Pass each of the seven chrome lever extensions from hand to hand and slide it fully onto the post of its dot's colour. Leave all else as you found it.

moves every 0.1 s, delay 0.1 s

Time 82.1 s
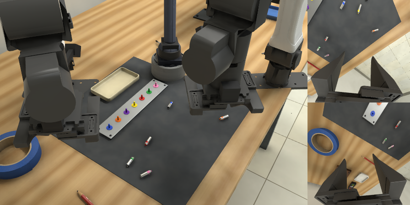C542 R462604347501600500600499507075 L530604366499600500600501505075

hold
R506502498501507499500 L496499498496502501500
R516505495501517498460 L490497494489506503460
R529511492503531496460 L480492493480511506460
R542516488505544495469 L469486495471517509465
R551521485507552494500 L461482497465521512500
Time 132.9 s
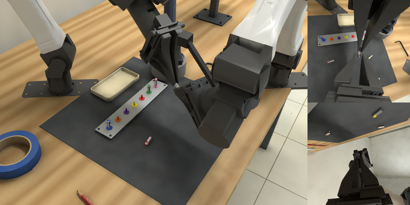C542 R513604384550548428584496555006 L514606383458570558582502557018

R485504509506499506500 L515502492495508499500
R476512515514495514500 L522505485489514498500
R468519518523491521500 L526507477481521498500
R460524520531487528500 L529509471474526497500
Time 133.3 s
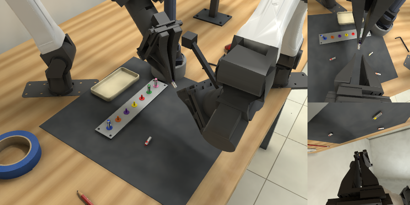C542 R511604385549553430583496555006 L517606379460573556585505553018

R454526519536485532500 L531509467469530497500
R451523519539484534500 L530509463466532496500
R449522518540484534500 L528508460466531496500
R450519517540484532500 L526505460467529497500
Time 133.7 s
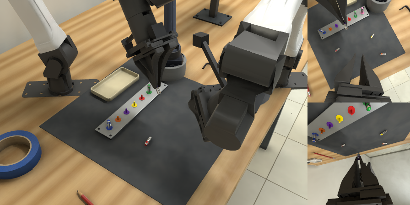C542 R501608385536580453580499560006 L522607369472587541594517528018

R452519516539486530500 L521503465472524497500
R457519513537488527500 L515500475479517498500
R466519510531491522500 L509499484486510499500
R476519506523495515500 L505499491
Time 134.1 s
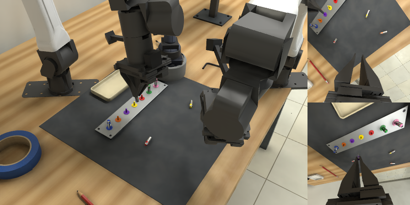C542 R490614385513598486576499565006 L527607361480595523598519504018

R485516504515497509500
R493512503
hold
hold
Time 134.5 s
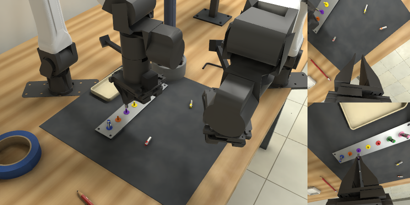C542 R485619386502600501575497566006 L528607359481596520598519501018

R501502501
hold
hold
R501501501500499500500
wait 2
R500500500
R500500500500500500500
R500501499
R500502499499500500500
R500504499
R500505499
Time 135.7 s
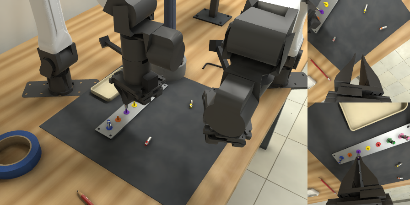C542 R485620386502600502574497567006 L528607359481596520598519501018

R502507498499500499500
R503508498
R502508498500500499500
R501506499
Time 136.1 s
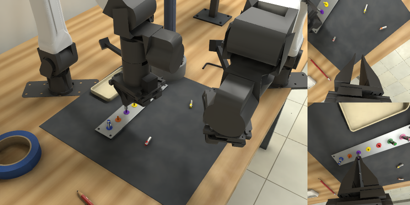C542 R485621387502600502574497567006 L528607359481596520598519501018

hold
R501503500
hold
hold
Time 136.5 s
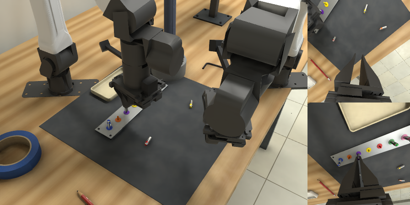C542 R484623386502600502574497567006 L528607359481596520598519501018

R502504498499500500500
R502507497498501500500
R501509497498501501500
R499509497
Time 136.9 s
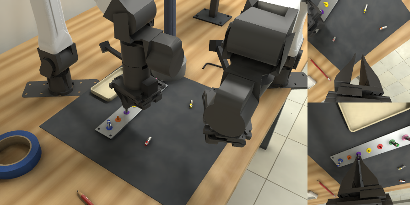C542 R485624387502600502574497567006 L528607359481596520598519501018

hold
hold
R500504498499501501500
R500503499499501501519
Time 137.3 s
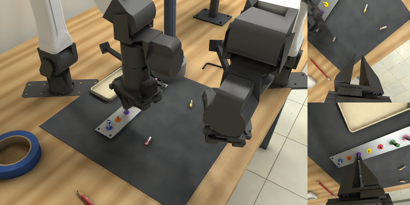C542 R484624387502600502574497567006 L528607359481596520598519501018

R500502499
hold
R501501499499501500500
hold
hold
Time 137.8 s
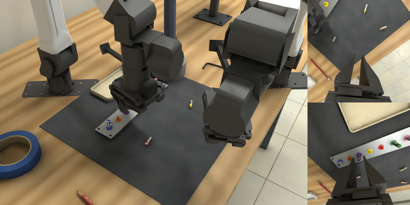C542 R484624387502600501574498567025 L528607359481596519598519501018

R497495501501501501500
R494488502502500502500
R493478502502498502500
R493471502502495500493
R490465500502487493500
R485460499501479485500 L499500498498501500500
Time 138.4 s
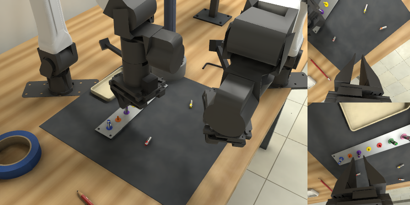C542 R484620386502600501574498567025 L528607359481596519598519501018

R479456498500470475500 L492504494493502500500
R476453499499464467500 L481510490486504500504
R474457499496460462500 L467515490476508500500
R474463500495458459500 L455518490468512500500
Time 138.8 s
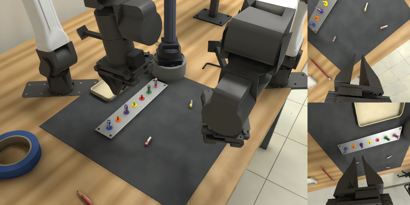C542 R480607383522598499561487578018 L526608359482597517598519498022

R475472500493461459500 L446519492463515500500
R477480500493466462500 L442520492461518500500
R483487500495478470500 L440522494462519501500
R489492500498489480500 L443523496465519501500
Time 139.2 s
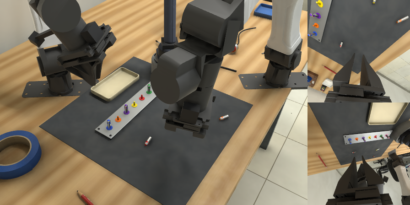C542 R469598379553585502533477591018 L513614363484599494596514476022

R496495501500495488500 L455523499473516501500
R499497502501498493500 L468521501482512500500
L482518499
L492512497494503499500
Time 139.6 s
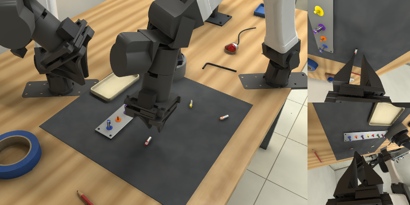C542 R465597378565576505523474594018 L500621366481594473590506457022

L497507496
hold
hold
hold
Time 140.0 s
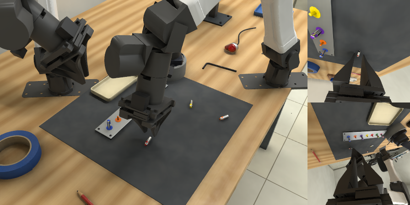C542 R465596379566575505522473594018 L498624366481593470589503455022

hold
L498506496499501501500
L496509495498501502500
L497512496499501501500
L499513497499501500500
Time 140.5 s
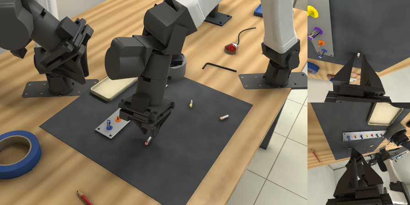C542 R465596379566575506522473594018 L498625366481593469589503455022

L500509497
L501506498
hold
L499502498499501500478
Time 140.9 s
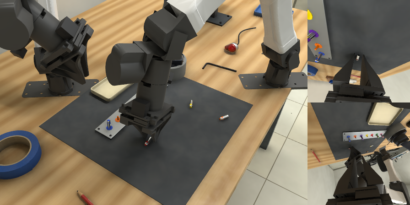C542 R465596379566575506522473594018 L498628365481593469589503455022

hold
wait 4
L500492501500503501500
L496481503499507503500
L483468502495514512500
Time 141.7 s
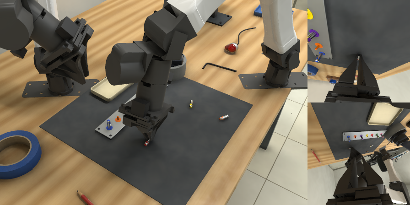C542 R465596379566575506522473594018 L497628365480593469589504454007

L470459502490521522500
L464461505487527529500
R502499501500498499500 L461465510485531532500
R504500500499494500500 L460467512484533534500
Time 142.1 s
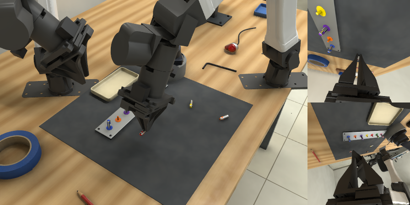C542 R465596379566575506522473594018 L494619367465588468581512443007

R507501499499488501500 L460465513483533536500
R514503496497482502500 L461463514483533537500
R519505493497479502500 L462461516483534538500
R521509495497482502500 L463459518482534538500
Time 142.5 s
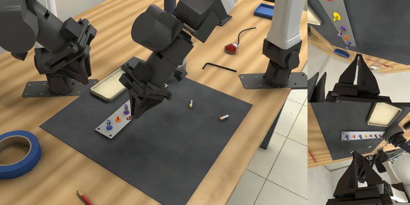C542 R467597379565575511515473595018 L488613372435571473558523422007

R520512496498487502500 L466458519482534538500
R514511499499492502500 L470461520483532536500
R508509500 L475466519485529532500
R503505500 L482476515489522524500
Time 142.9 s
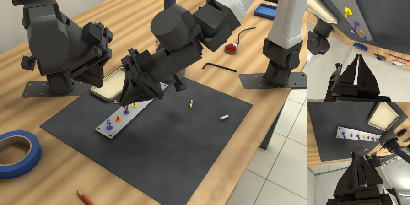C542 R474599379561576522498473596018 L481608377412545488526526407007

L488487510493515516500
L493493506
hold
hold
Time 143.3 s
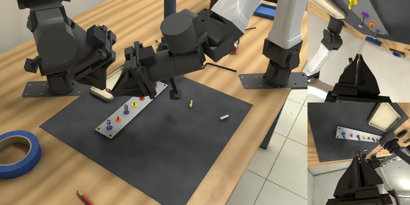C542 R475600379561576523497474596018 L477604380404529501506523403007

hold
hold
hold
hold
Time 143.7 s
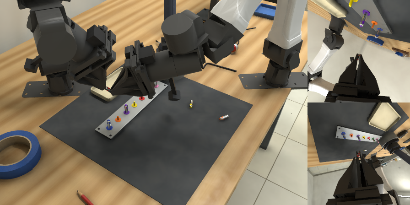C542 R475600379561576523497474596018 L477603381404526502504522403007

R504504497499502499500
R508507496499503498500
R509509498499502498500
R507509501500501498500
hold
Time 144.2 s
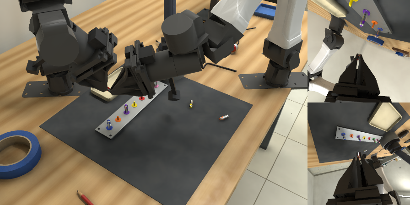C542 R475602379561576522498473596018 L477603381404526502504522403007

hold
R503500500
R503499500500500499482
hold
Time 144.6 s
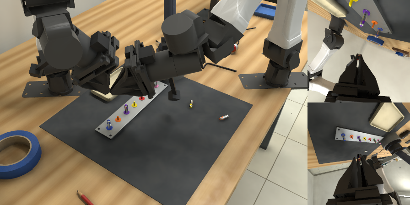C542 R476603379561576522497474596018 L477603381404526502504522403007

hold
hold
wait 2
L499499500499501501511
hold
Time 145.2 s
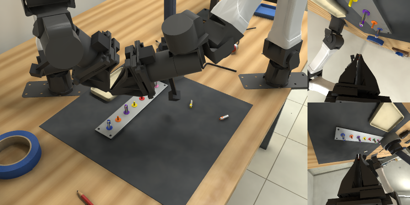C542 R476603380561576523497474596007 L477603381404526502504522403007

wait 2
R500498500501500499500 L502500500
R497496502501499500500 L508501501498502501500
R494494500501499501500 L524505503499502497500
R494494498500501502500 L547509505500502492500
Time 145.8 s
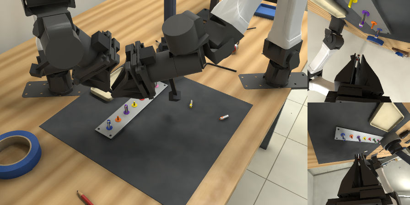C542 R476603379561576522498474596007 L478604380404526502504522403018

R498500498498506509500 L567512502501500488500
R505510502495513519500 L582517497502498484500
R515518511490515530500 L578520490502495482500
R526525522485514538500 L563520483501492483500
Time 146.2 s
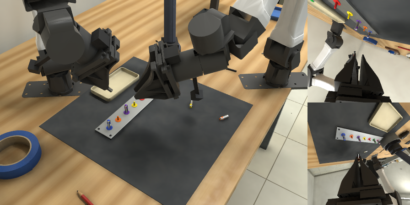C542 R476602380558579521499475597007 L493604378405531499508521402018

R533530530481510542500 L543521484501492486500
R537534535480504541500 L526520489502495489500
R534534532481500534500 L514517493502497492500
R529530524486497524500
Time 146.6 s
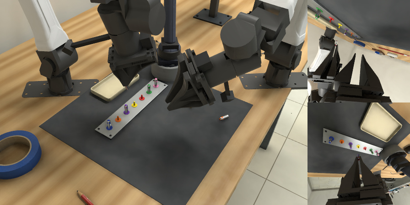C542 R486610393524596514501486599007 L508608373410543491519519404018

R519524515491497515500
R508515506494499508500
R502509501497500504500
R500504499498501502500
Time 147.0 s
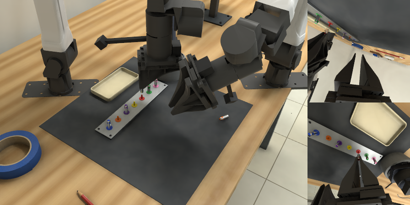C542 R493619400502600505497495600007 L509610372412546491520520404018

hold
hold
hold
hold
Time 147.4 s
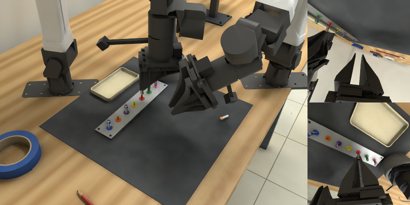C542 R493620400500600504497496600007 L509610372412546491520520404018

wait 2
R499500498
R499499497499500501500
R500500497
R501501497498500500500
R501503497
R501505498499500499500
R502507498
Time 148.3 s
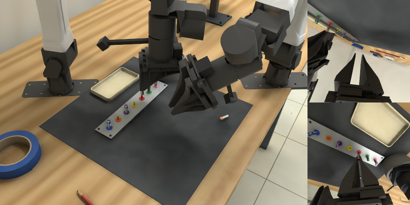C542 R493620400500600503497497600007 L509610372412546491520520404018

R503508499500500499500
R502508500
R502507500500500500500
hold
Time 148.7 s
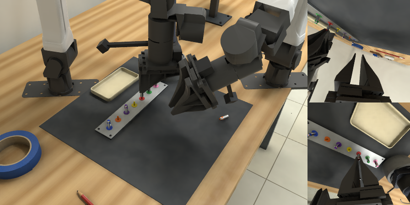C542 R493622400500600503497497600007 L509610372412546491520520404018

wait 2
R501501499
hold
R503504499500501499500
R504507498500502499500
R503509499
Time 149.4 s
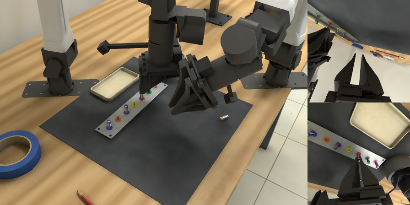C542 R493622400499600503497497600007 L509610372412546491520520404018

R502509499
R502507499500501499500
hold
R502504499
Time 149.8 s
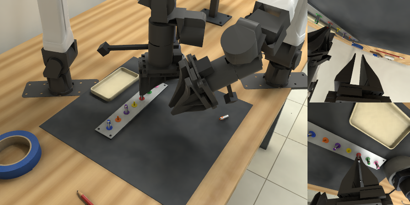C542 R493624400499600504497496600007 L509610372412546491520520404018

R501502500500501499518
hold
R501500500
hold
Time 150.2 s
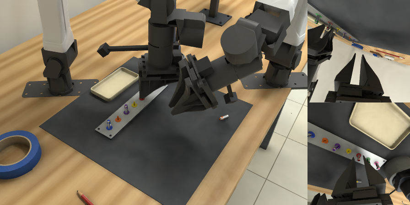C542 R493624400499600504498496600025 L509610372412546491520520404018

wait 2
R497495500500500501500 L515510505501498490500
R494489501500500503500 L530518511503496481504
R494480501501499502500 L551525518504492470500
R496473501502499500493 L568530523505489460500
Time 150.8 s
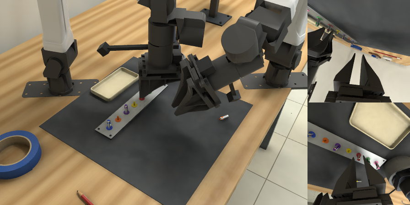C542 R493623400499600504497496600025 L512611373415551490523519404022

R505471502505500493500 L579532526506487455500
R515471503508500485500 L583530527506486453500
R523471504511501476500 L581528526506485455500
R529471504512501470500 L573526524506486460500
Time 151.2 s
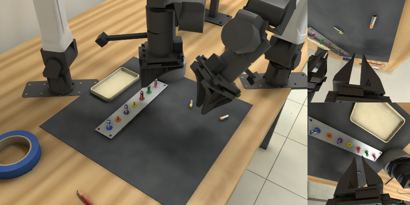C542 R495615399507599507499493600018 L529617379438577484538512408022

R531471503513502467500 L555523519504489469500
R530473502512503468500 L536521513503492479500
R523478500509503474500 L521516508
R515484500506503482500 L511512503
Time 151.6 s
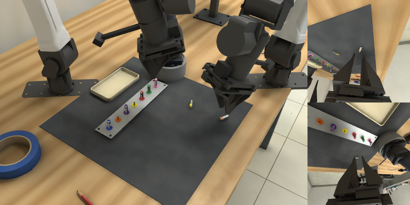C542 R501607399535592515500483599018 L543623384464592483548503412022

hold
R506495501
hold
hold
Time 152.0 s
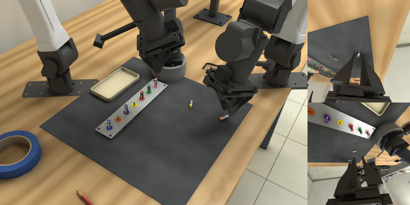C542 R503604399546587517500480598018 L545625385467593483549501413022

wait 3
L496503497499501501500
L494506495498502502500
L495510497499503502500
L498510499500502501500
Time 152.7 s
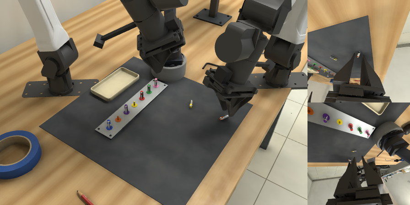C542 R503604399546587518500480598018 L545626384467593483549501413022

L499508500
hold
hold
L498501499500502501478
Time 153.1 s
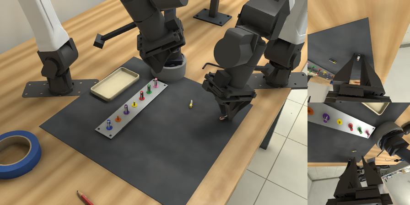C542 R503604399546587518500480598018 L545628384467593484549502413022

hold
hold
hold
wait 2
R506494492498496492500 L498492503501503501500
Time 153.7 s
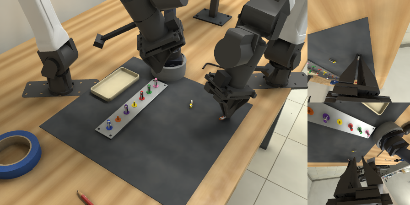C542 R503604399546587518500480598018 L545628384467593484548502412007

R510488481495493484500 L495481505502507503500
R514479464492491474500 L476463497498514513500
R518471449489490466500 L455449488493522524500
R520468440488492462500 L438442481489528534500
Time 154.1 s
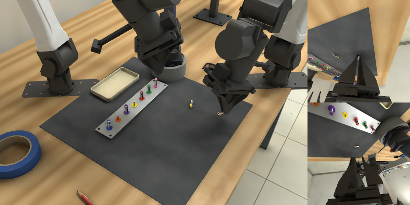C542 R504601393556582515497483599018 L541622383461591484544503410007

R521470438488495462500 L428439476486531540500
R520480450490498471500 L427440475486530541500
R518490464494500480500 L433443476486528539500
R516497481497500489500 L448455481489521530500
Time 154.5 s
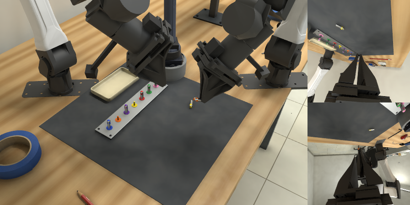C542 R507595375577563508496493600018 L524607376431571488521504402007

R512501491 L465470487
R508501498
R505500500500500498500
hold
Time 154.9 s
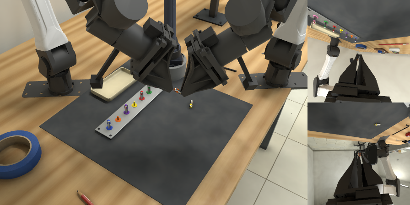C542 R510596372580559506495496600018 L515599372417556494507500400007

hold
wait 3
R507500500500500497500
R512500500500500496500
R512503501501499496500
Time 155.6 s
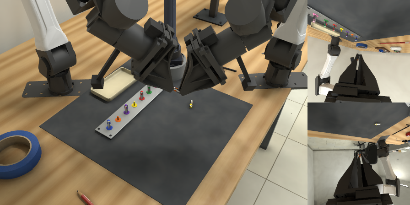C542 R510596372581559506495496600018 L514598372417555495506500400007

R510504502502499497500
R506504502
R504502503
R503500502501499499500
